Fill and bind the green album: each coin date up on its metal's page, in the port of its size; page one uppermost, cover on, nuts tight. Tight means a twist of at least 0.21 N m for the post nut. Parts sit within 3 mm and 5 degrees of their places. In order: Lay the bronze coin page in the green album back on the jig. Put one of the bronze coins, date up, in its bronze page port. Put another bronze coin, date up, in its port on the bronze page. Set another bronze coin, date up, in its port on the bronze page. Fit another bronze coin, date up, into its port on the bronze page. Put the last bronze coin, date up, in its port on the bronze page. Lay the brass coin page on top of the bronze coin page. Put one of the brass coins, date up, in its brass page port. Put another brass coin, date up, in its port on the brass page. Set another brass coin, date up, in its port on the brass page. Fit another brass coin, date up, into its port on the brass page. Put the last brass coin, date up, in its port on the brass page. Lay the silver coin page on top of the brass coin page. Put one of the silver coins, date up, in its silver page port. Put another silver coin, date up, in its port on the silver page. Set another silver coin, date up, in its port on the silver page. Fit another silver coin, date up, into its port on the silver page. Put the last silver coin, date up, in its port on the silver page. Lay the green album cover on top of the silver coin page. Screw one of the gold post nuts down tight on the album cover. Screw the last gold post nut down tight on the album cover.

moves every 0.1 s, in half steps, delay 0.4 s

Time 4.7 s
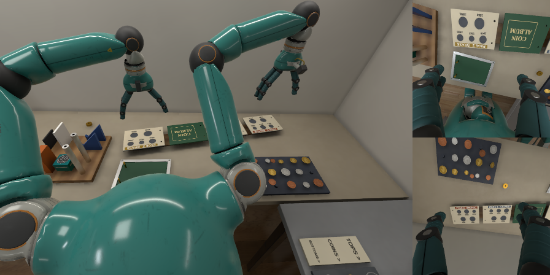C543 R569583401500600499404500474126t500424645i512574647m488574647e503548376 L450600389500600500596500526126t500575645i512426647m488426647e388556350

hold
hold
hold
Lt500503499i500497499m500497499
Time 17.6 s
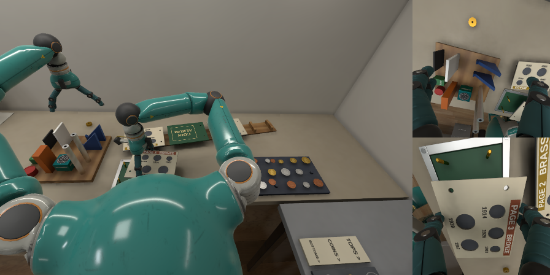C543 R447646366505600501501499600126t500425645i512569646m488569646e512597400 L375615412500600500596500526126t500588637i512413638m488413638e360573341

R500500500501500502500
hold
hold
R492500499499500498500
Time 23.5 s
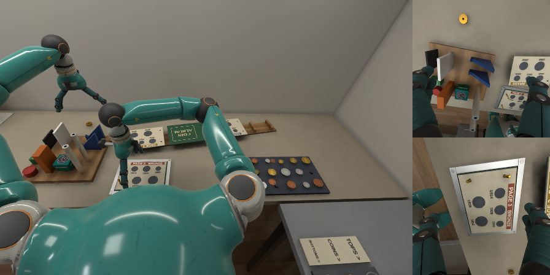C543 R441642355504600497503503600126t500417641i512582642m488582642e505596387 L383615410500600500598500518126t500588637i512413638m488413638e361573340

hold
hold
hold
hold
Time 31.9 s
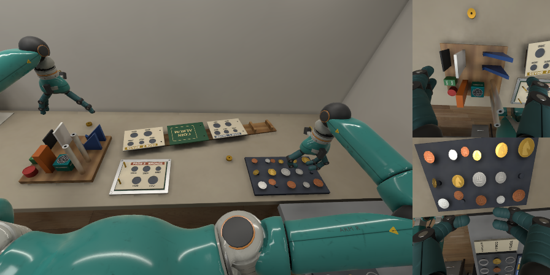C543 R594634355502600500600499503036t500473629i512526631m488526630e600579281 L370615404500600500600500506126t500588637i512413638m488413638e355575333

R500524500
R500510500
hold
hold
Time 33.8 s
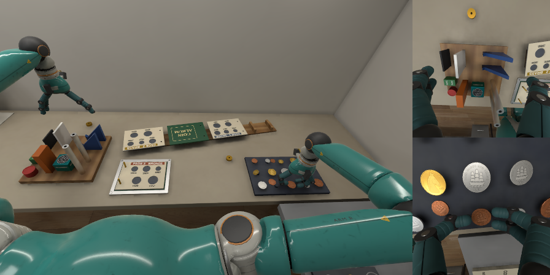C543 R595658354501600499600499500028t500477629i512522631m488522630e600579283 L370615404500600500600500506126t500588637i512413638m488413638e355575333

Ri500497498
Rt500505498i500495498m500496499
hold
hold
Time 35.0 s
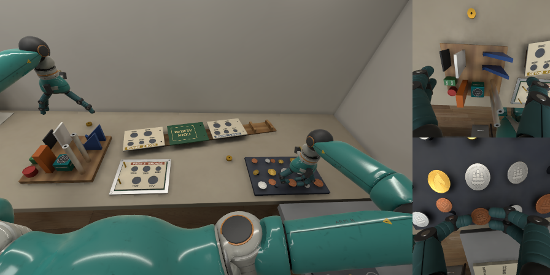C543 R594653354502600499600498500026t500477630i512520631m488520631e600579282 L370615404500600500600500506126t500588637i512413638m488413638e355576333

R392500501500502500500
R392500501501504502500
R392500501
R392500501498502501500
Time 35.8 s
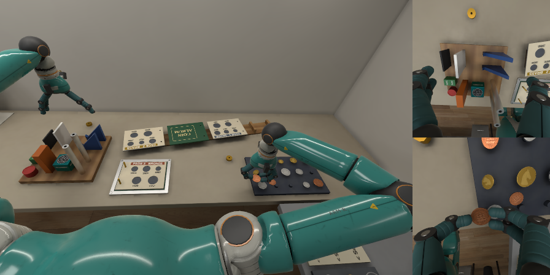C543 R554650355502600500600498497026t500477630i512520631m488520631e600582297 L370615403500600500600500506126t500588637i512413638m488413638e355576333

R392502501
R392500501501502502500
R392500501501504502500
R392498501
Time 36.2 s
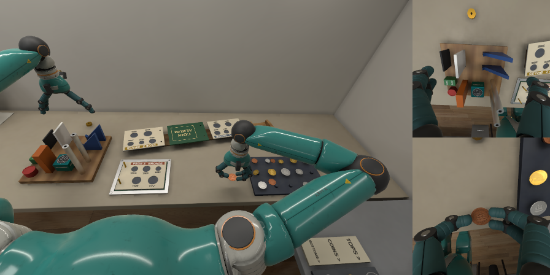C543 R531650355502600499600498496026t500477630i512520631m488520631e594585318 L370615404500600500600500506126t500588637i512413638m488413638e355575333

R392500501500502500500e407502579
R392500501500502500500
R392500501501504502500
R392498501
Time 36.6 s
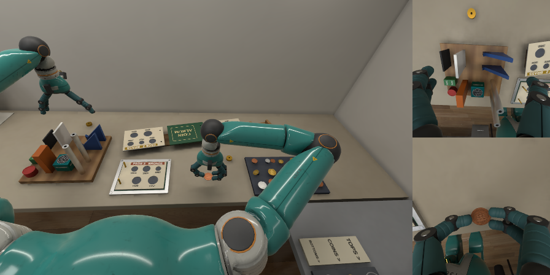C543 R508650355502600500600498493026t500477630i512520631m488520631e580588340 L370615404500600500600500506126t500588637i512413638m488413638e355576333

R392500501498502501500
R392500501500502500500e392496531
R392500501501502502500
R394500502501502502500
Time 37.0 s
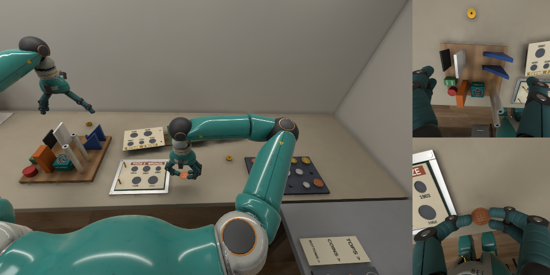C543 R485650356502600500600498491026t500477630i512520631m488520631e558589355 L370615404500600500600500506126t500588637i512413638m488413638e355576333

R398502501
R408502501501502502500
R433512500
R463524500
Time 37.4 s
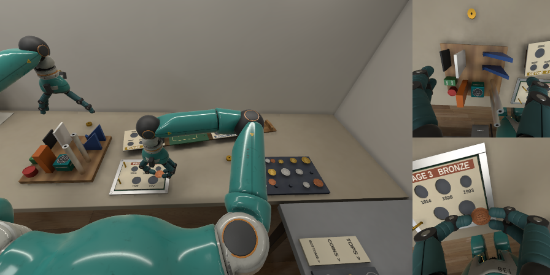C543 R461650356502600500599498489026t500477630i512520631m488520631e534589362 L370615404500600500600500506126t500588637i512413638m488413638e355575332

R484528500
R496524501
R500514500
hold
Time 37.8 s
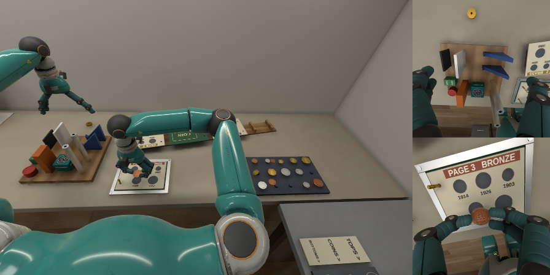C543 R442651356502600500599498488026t500477630i512520631m488520631e515591363 L370615403500600500600500506126t500588637i512413638m488413638e355575333

R500500500500502500500
hold
hold
R502508496
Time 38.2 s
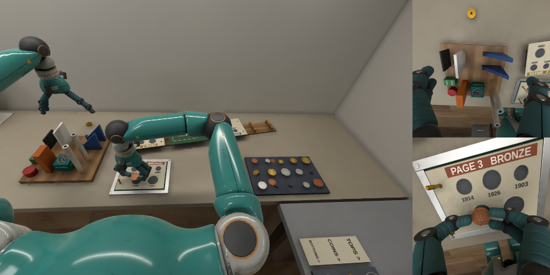C543 R440656356501600500599499488026t500477630i512520631m488520631e513594363 L370615404500600500600500506126t500588637i512413638m488413638e355575333

R503516495
R502520496
R499518498
R499512498
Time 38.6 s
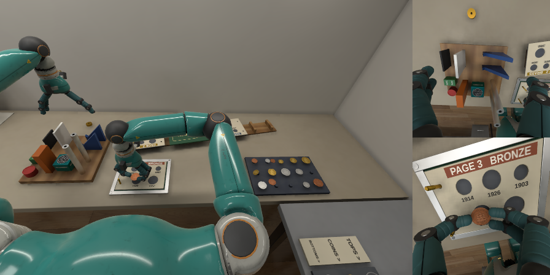C543 R440656356502600500599498487026t500477630i512520631m488520631e513594363 L370615404500600500600500506126t500588637i512413638m488413638e355575333

R500506500t500504498i500497499m500497499
Rt500501500i500499500m500499500
Rt500499500i500501500m500501500
Rt500497500i500502500m500502500
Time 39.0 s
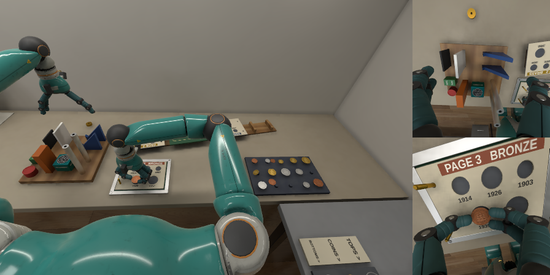C543 R440660355501600500599498487026t500477630i512520631m488520631e513596363 L370615404500600500600500506126t500588637i512413638m488413638e355575333

Rt500496500i500504500m500504500
Ri500504500m500505500
hold
Ri500502500m500502500
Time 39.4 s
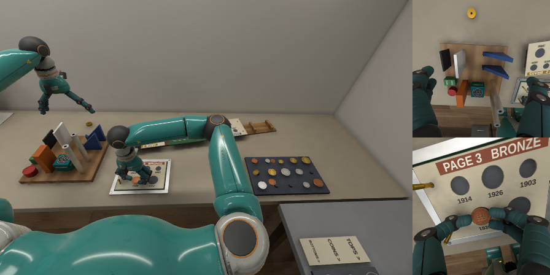C543 R440660355501600500599499487026t500476630i512520631m488520631e513596363 L370615403500600500600500506126t500588637i512413638m488413638e355575333

hold
R504500499t500501500
R507498499
R507498499
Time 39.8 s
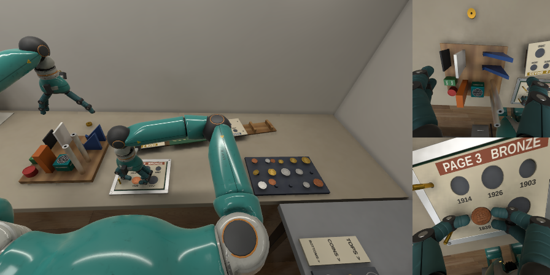C543 R440660355501600500599499487034t500473629i512524631m488525631e513596363 L370615404500600500600500506126t500588637i512413638m488413638e355575333

R506500500t500501500
R500500500
R493500501
R489500502
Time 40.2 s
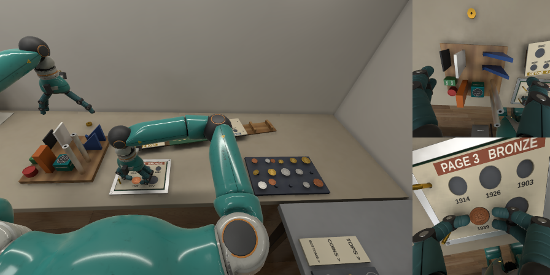C543 R441660355501600500599499487034t500473629i512525631m488525631e514596364 L370615404500600500600500506126t500588637i512413638m488413638e355575333

R489500502
hold
R497500500
hold
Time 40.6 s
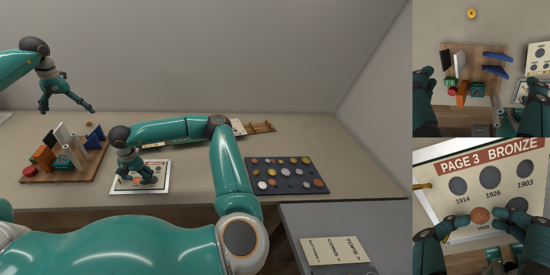C543 R441660355501600500599499487033t500474629i512525631m488525631e514596364 L370615404500600500600500506126t500588637i512413638m488413638e355575333

hold
R502488499t500497500i500503500m500503500
R506476500
R525464502
R551460501e551472501
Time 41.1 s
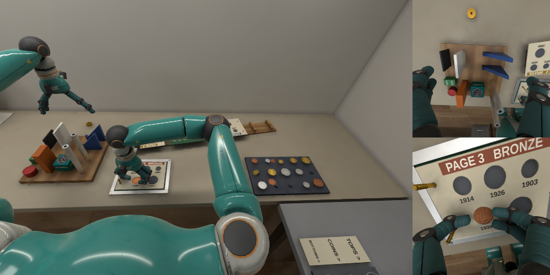C543 R440660356502600500599498487033t500474629i512525631m488525631e513596363 L370615404500600500600500506126t500588637i512413638m488413638e355575333

R579466500e579474500
R599476501e600480496
R610486502
R613492502
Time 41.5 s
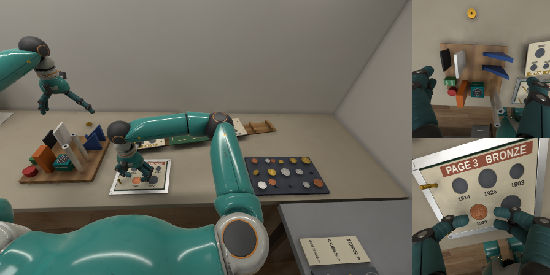C543 R443655356501600500599499487039t500471629i512527631m488527631e515594363 L370615404500600500600500506126t500588637i512413638m488413638e355575333

R615498501
R613500502497498500500
R613502502
R613500502499500498500e608492441
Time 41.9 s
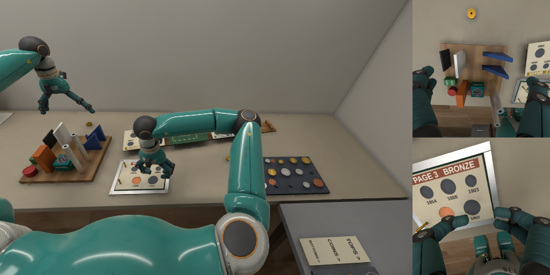C543 R465650356501600500599499487039t500471629i512528631m488528631e535589362 L370615404500600500600500506126t500588637i512413638m488413638e355576333

R613500502
R612500501
R613502502
R613500502
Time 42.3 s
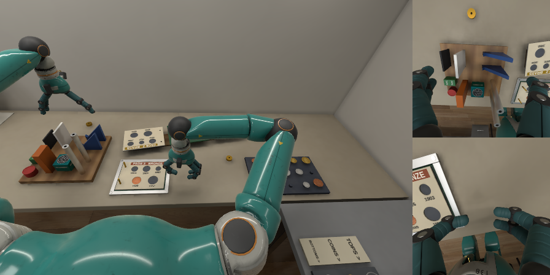C543 R489650356501600499599499488039t500471629i512528631m488528631e560590354 L370615404500600500600500506126t500588637i512413638m488413638e355576333

R613500502
R613500502
R613500502
R613500502
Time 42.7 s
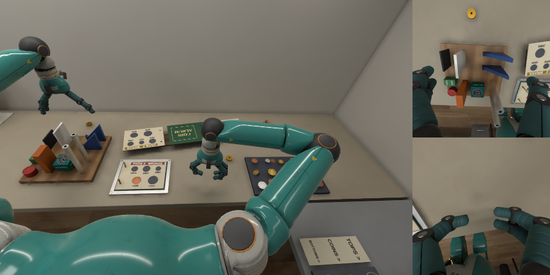C543 R513650357501600499599499488039t500471629i512528631m488528631e582588337 L370615404500600500600500506126t500588637i512413638m488413638e355575332

R613500502
R613500502
R613500502e512488423
R613500502
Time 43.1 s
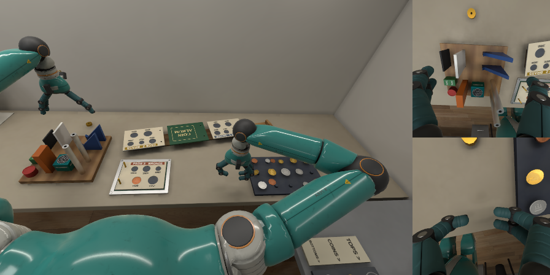C543 R538650357501600499599499488039t500471629i512528631m488528631e596586315 L370615404500600500600500506126t500588637i512413638m488413638e355575332

R613500502
R613500502
R613502502
R613502502
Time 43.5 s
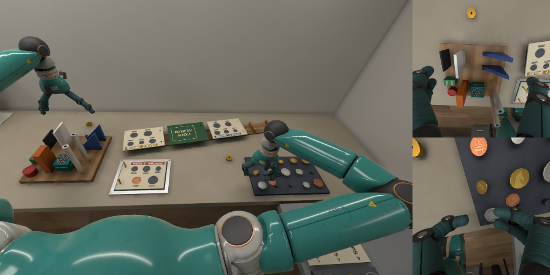C543 R562650357501600499599499488039t500471629i512528631m488528631e600582296 L370615403500600500600500506126t500588637i512413638m488413638e355575333

R613500502500498500500e501502486
R612500501e503506495
R609502501e503506503
R603504503
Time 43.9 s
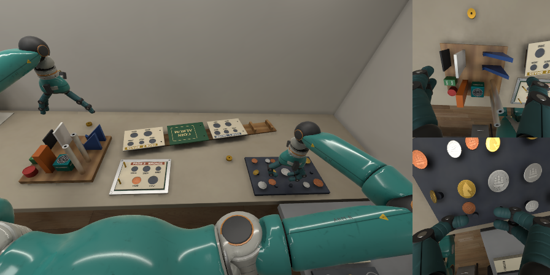C543 R587650357501600499599499488039t500471629i512528631m488528631e600580286 L370615403500600500600500506126t500588637i512413638m488413638e355576333

R588506503
R569508501
R543512500
R521514500
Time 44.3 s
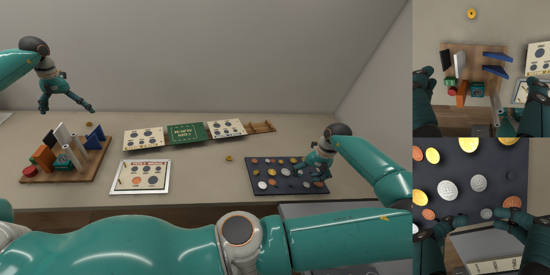C543 R611650357501600499599499488039t500471629i512528631m488528631e601580285 L370615404500600500600500506126t500588637i512413638m488413638e355575332

R508510501
hold
hold
hold
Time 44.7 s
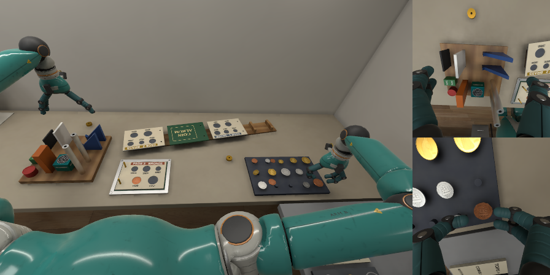C543 R623652358501600499599499489039t500471629i512528631m488528631e601581288 L370615403500600500600500506126t500588637i512413638m488413638e355576333

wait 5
R500506500
R499514498
R499520498
R499520498500502500500
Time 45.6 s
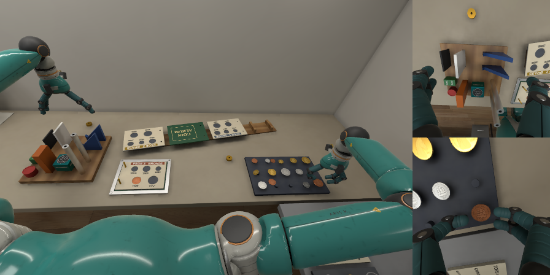C543 R624653358501600499599499489039t500471629i512528631m488528631e601581288 L370615404500600500600500506126t500588637i512413638m488413638e355576333

R500514500
R500508500t500506500i500495499m500495499
Rt500507500i500494499m500489499
R499502498m500495500
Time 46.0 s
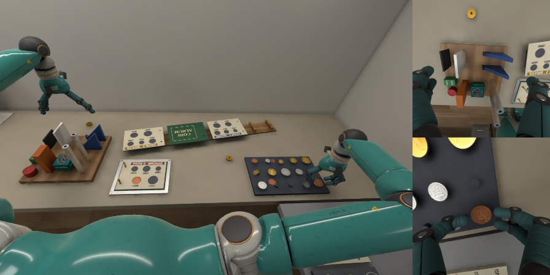C543 R624656358501600499599499488039t500471629i512528631m488528631e601581289 L370615404500600500600500506126t500588637i512413638m488413638e355576333

Rt500501500i500495500
Rt500498499i500500501
Rt500499498i500498499m500497498
Rt500502498i500497498m500496498
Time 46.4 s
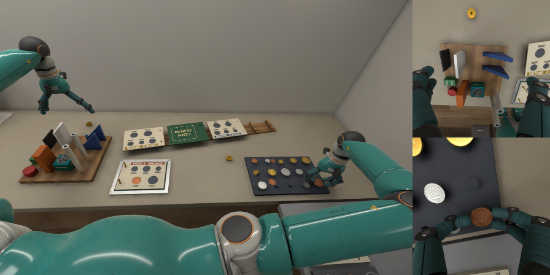C543 R624658358501600499599499488030t500476630i512523630m488523631e601582289 L370615404500600500600500506126t500588637i512413638m488413638e355576333

Rt500505498i500496498m500495498
Rt500504499i500497499m500496499
hold
hold
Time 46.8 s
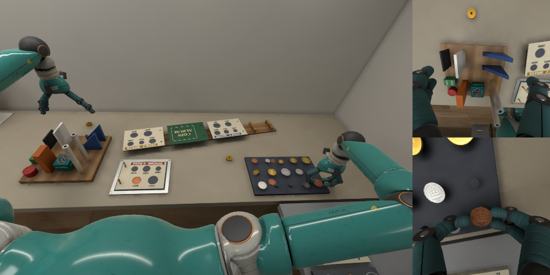C543 R624658357501600499599499488030t500475629i512522630m488522630e601582289 L370615404500600500600500506126t500588637i512413638m488413638e355576333

R500488500t500505498i500496499m500496499
R500474500
R494458500
R482450500t500506498
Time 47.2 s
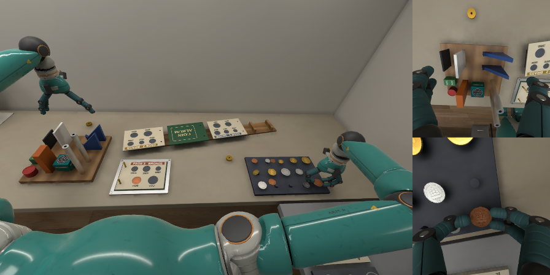C543 R624658357501600499599499488029t500475629i512521630m488521630e601582289 L370615404500600500600500506126t500588637i512413638m488413638e355576333

R446466499
R411488498e500498479
R391500499e500500484
R388500499e500500494
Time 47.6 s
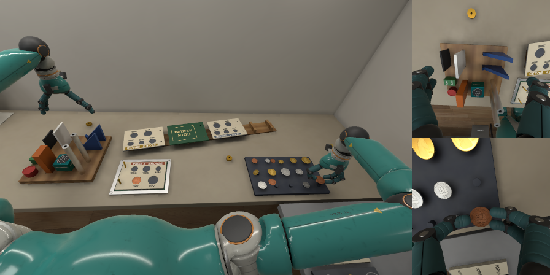C543 R623651357501600499599499488029t500474629i512521630m488521631e601581288 L370615404500600500600500506126t500588637i512413638m488413638e355576333

R388500499
R388500499500500500500
R388502499
R390500498
